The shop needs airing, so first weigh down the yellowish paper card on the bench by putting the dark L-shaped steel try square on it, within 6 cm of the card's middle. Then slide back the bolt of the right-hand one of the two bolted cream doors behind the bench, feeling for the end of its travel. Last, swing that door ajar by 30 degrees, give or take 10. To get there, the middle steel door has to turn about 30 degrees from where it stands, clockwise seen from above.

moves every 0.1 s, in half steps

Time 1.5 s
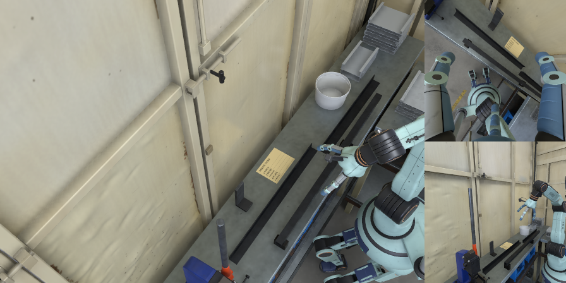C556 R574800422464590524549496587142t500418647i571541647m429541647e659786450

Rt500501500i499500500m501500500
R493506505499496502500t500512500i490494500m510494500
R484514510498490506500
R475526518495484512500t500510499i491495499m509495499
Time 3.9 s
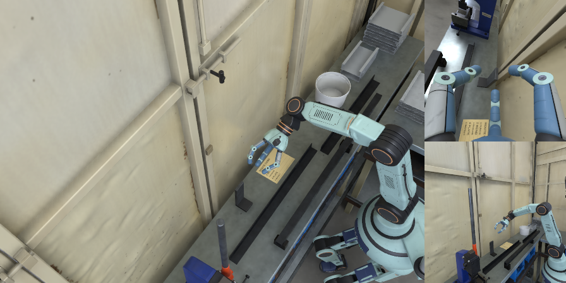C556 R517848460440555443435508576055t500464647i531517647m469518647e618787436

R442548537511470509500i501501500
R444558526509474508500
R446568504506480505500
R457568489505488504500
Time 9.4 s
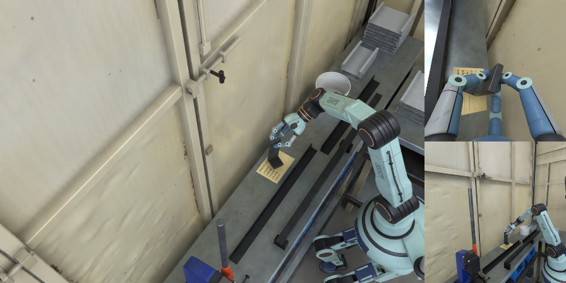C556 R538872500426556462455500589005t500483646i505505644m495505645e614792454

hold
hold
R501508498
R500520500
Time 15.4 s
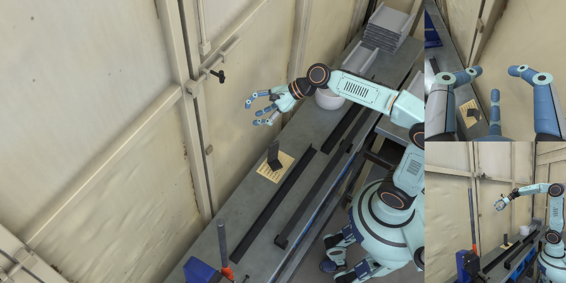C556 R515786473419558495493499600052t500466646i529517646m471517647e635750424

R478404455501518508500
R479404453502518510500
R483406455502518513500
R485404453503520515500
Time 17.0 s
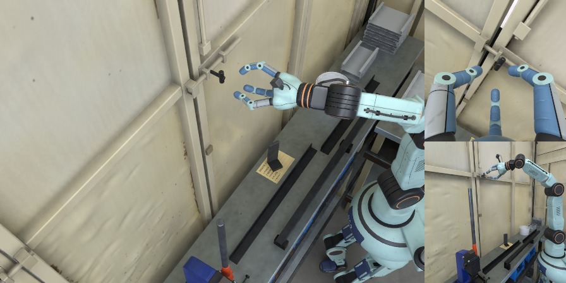C556 R505711437411518542542500591052t500466646i529517646m471517647e630750427

R500500503502500501500
hold
R500500500
R496500502t500504500i496498500m505497500
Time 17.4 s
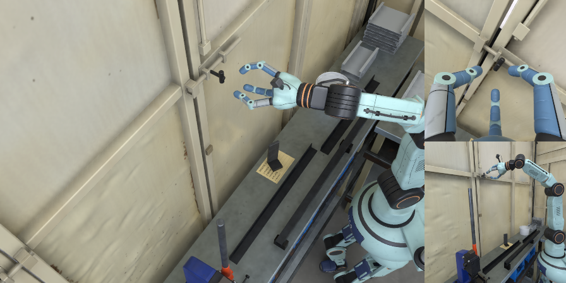C556 R505710438411518542542500591052t500466646i529517646m471517647e631750427

R479502519
R461504537t500504500i496498500
R448506543500498500500t500504500i496498500m505497499
R446506536t500504500i496498500m505497499
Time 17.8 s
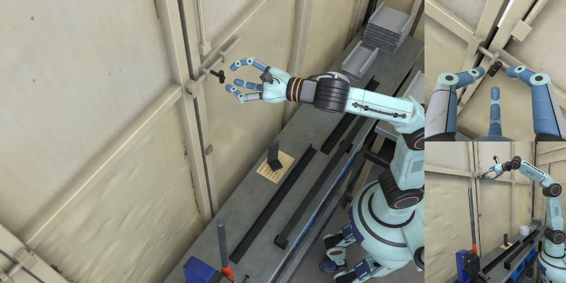C556 R498711444411518541542500591041t500471646i525515646m476514647e625751426

R452506525t500504500i496497500m504497500
R462508517t500504500i496497500m504498500
R479504509t500504500i496497500m504498500
R495500503t500504500i496498500m504498500
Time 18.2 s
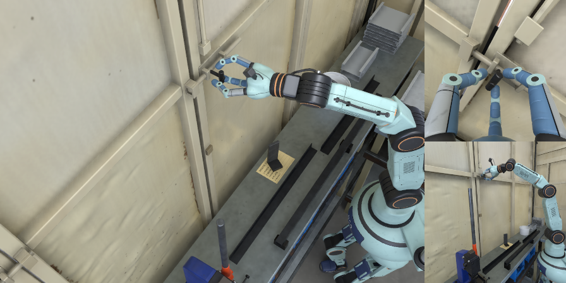C556 R490712448411518541542500591030t500476646i520512646m481511646e617752426

Rt500504500i496498500m504498500
Rt500504500i496498500m504498500
Rt500504500i496498500m504498500
Rt500504500i496498500m504497500
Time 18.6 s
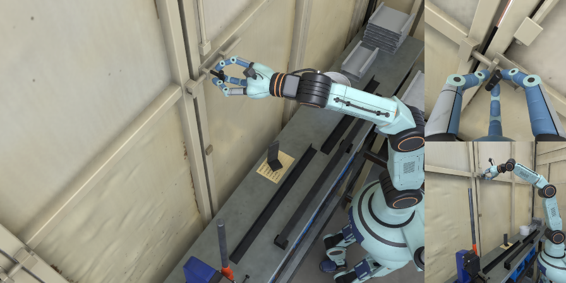C556 R490712448410518541542500591020t500481646i516509647m486509647e617752426

Rt500504500i496497500m504497500
Rt500504500i496497500m504497500
Rt500504500i496497500m505497500
Rt500504500i495498500m505497499
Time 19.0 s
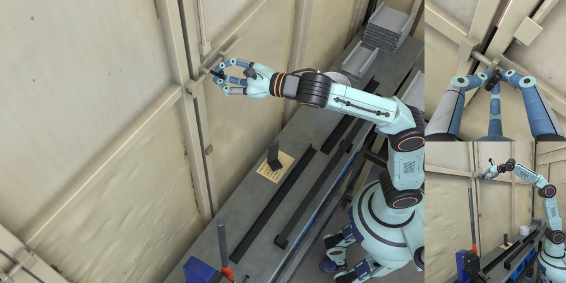C556 R490712448410518541542500591011t500486647i511506647m489507647e617752426

Rt500499500i499500500m506496499
Rm506496499
Rt500502499i497498498m502497498
Rt500513495i484491491m514490490
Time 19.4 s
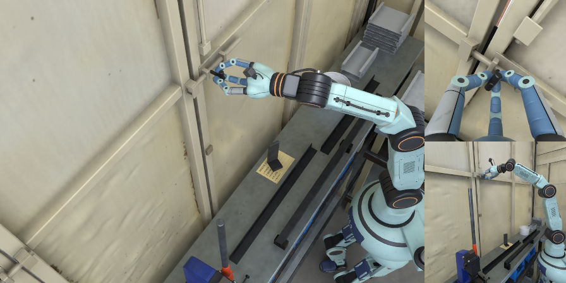C556 R490712448410517541542500591008t500486647i510506647m493506647e617752426

Rt500521489i475485482m523485481
Rt500522487i473484479m525484478
R505500504
R511500509t500522486m524484479
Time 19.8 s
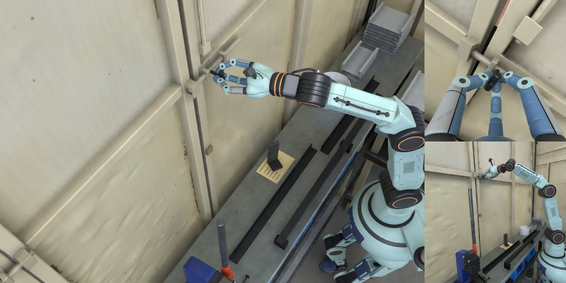C556 R490712449410517541542500591003t500487647i507505646m497505645e617752426

R519500518t500522487i476484481m521485482
R524500528t500525484i473483477m522484480
R528500532t500528482i471482474m525483477
R527500530t500529480i470481472m526482475
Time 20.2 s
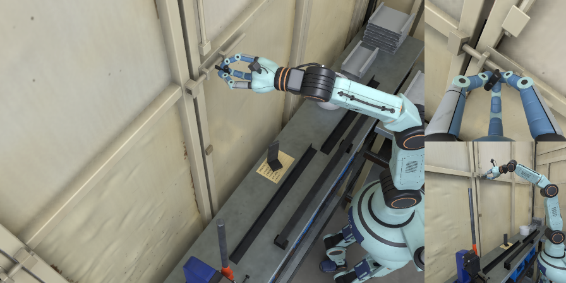C556 R493712453410517541542500591003t500487647i508505646m497504645e621751427

R523500525m526482476
R520500520t500529481m525482476
R517500514
R515500513
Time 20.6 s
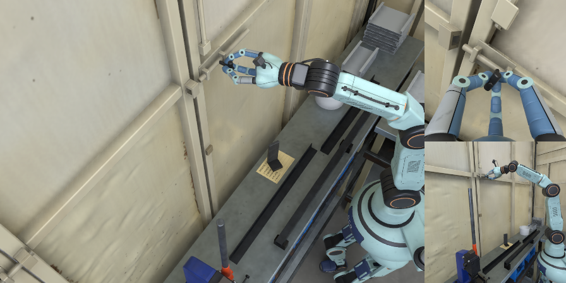C556 R496712457411517541542500591002t500487647i508505646m497504644e625751427

R515500513
R515500513
R514500512t500529480i470480472m524482477
hold
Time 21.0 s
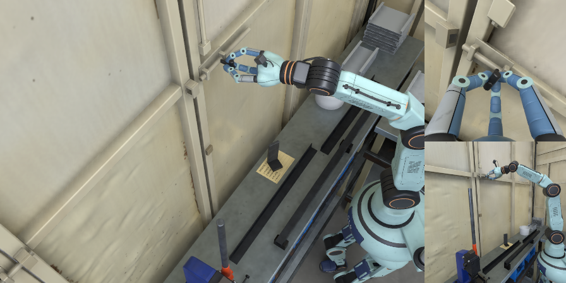C556 R497712458410517541542500591002t500486647i508504646m497503644e626750427

hold
Rt500531479i470482473m523484479
hold
R509500505t500517491i483490488m513492491
R501500498t500499500i500499500m501500500
R497500497t500498500i502501500m498501500
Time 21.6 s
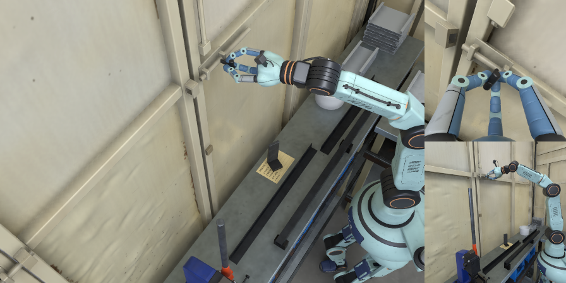C556 R497712458411517541542500591004t500484647i508504646m496503645e625750427

Rt500496500i504501500m497501499
Rt500491499i509505500m488506500
Rt500485499i517510500m478511501
R508498496t500491499i515510500m479511501
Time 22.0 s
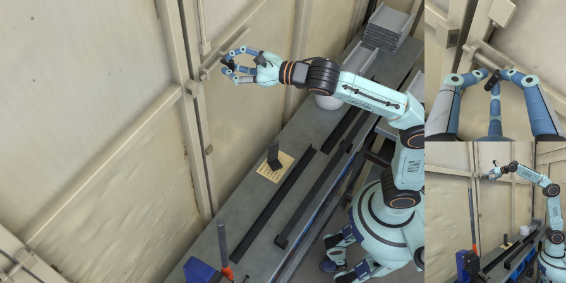C556 R496713458411518541542500591026t500474647i517509646m485509645e625751427

R523496491i509506500m489506501
R543498487i502502501m497502501
R563504488500500497500
R564522505495502493500
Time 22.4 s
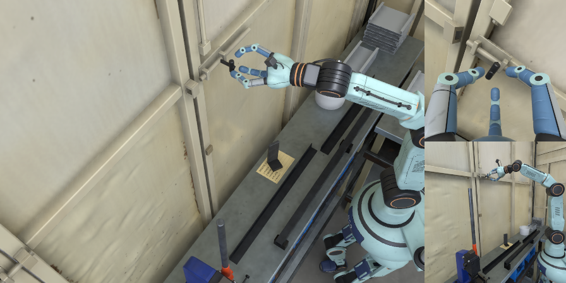C556 R505712456411518541542500591043t500470646i525515647m474515646e634750427

R548548536492504488500
R530566557492506485500
R522570563493506484500
R524572562493506484500
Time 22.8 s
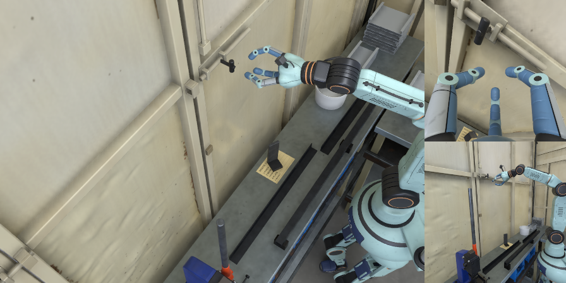C556 R513723464413526543544501590043t500470646i525514647m474515647e643750424

R528572563492506485500
R526570562492508485500
R525570563493508484500
R522570563493506484500
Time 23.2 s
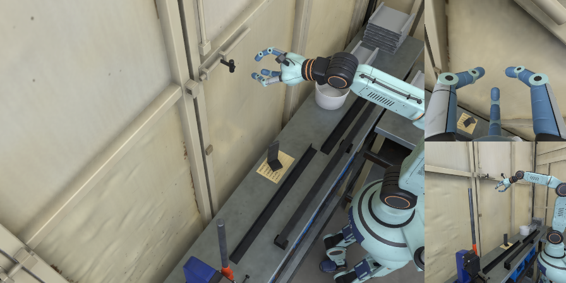C556 R519739478419538545548501587043t500470646i525514647m474515647e644750421

R524572565490506484500
R511568562493506486500
R489558556495504490500
R473546548
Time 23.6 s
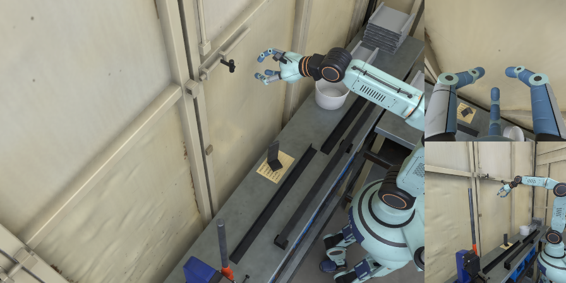C556 R522754492425548545552500586043t500470646i525514647m474515647e640750421

R466532537500502497500
R475518521
R489506507
hold
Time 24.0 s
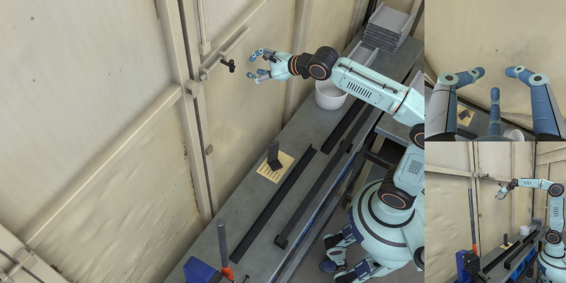C556 R516760498426550545553500585043t500470646i525514647m474515647e634750424

hold
hold
R488500508
R479500516500502500500
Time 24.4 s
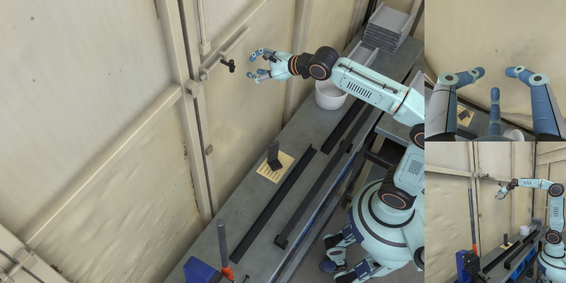C556 R516760498426550546553500585043t500470646i525514647m474515647e634750425

R473500519
R473500519502502501500
R475500518500502503500
R472502518500502503500i504501501
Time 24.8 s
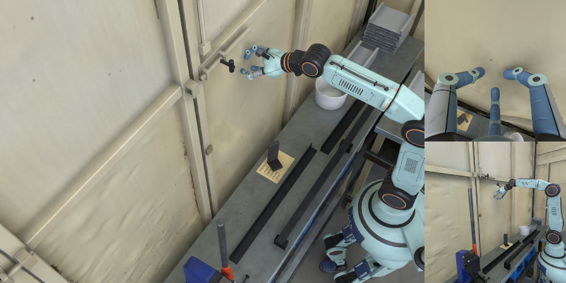C556 R511759502427549547554500584039t500470646i519513645m474515647e629750428

R465504523500502500500i508502502
R460508526500502500500i512503505
R454514529500504500500i517505508
R450516531i523507510
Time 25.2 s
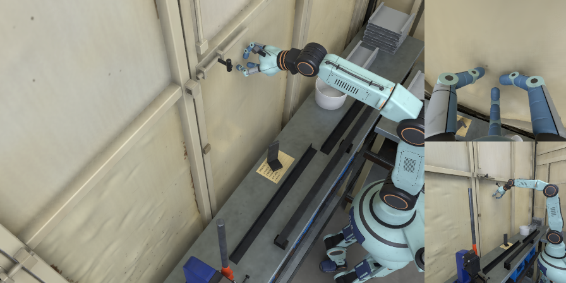C556 R508758505427547550556500583033t500470646i510511639m474515647e625751431

R446516536497502497500t500501501i526508510
R448516537497502497500i529509511
R453514534500502497500i531510510
R461510530500502500500i531509508
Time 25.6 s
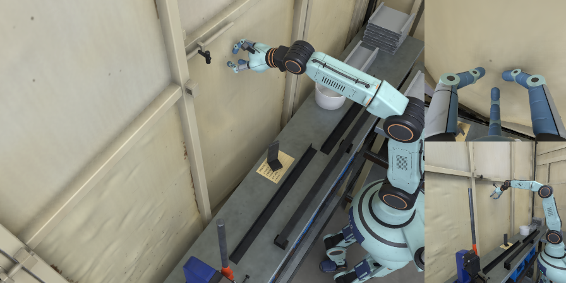C556 R500760510429547551558500581039t500471647i519513646m474515647e617752435

R467504527502504501500i528508505
R472500526i523507503
R474500525500504500500i513505501
R476500525i506502499
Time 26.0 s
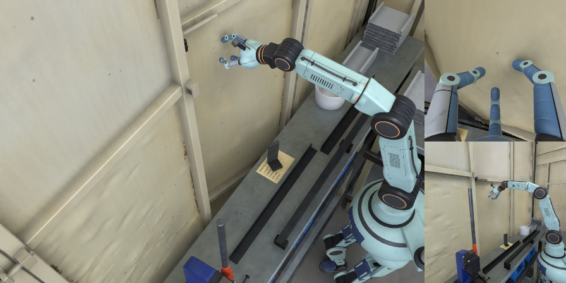C556 R494760516430547554561500579054t500471647i543519651m474515647e611755440

R479500522502504501500i499499499
R480500520i494497498
R482500519502502501500i486496498
R482502519500504503500i484496497
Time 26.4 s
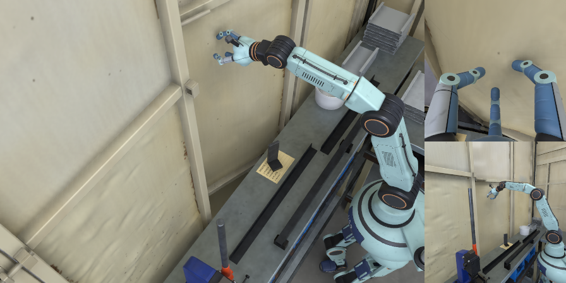C556 R490760520431546555562500578051t500471647i538517649m474515647e605757443

R483500520i487497498
R484498518502502501500
R486500517502504501500
R484502518502504501500
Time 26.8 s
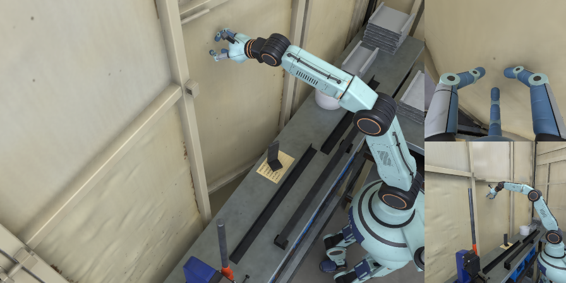C556 R487759524432545558565500576040t500471647i522512645m474515647e601760446

R482506521i504503502
R479508524500502500500i507504503
R479508524i510505504
R479510524500502500500i512506505
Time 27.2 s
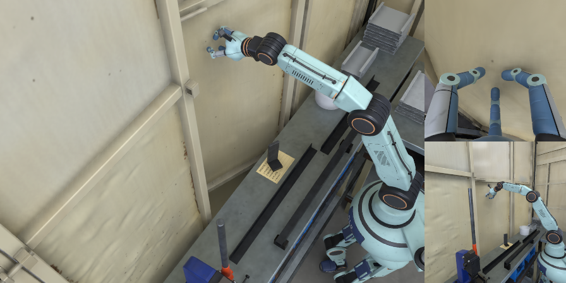C556 R485759527432544559566500575037t500471647i518511644m474515647e597762449

R482508524i513506505
R485506521i513507505
R486504520500502500500i513507504
R487502518i513506503
